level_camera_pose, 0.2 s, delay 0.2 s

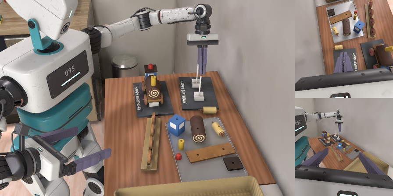R -169 609 610, 63 35 69, 75 -4 -66, 128. L 230 745 1177, 1 92 -39, -100 0 -3, 4. Base. Camera 929, -1 60 80, 100 2 0
R458652402563535569575496434128 L558686544501592461400500497004 B500500500

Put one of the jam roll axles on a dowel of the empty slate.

L558689543501593462400500497044
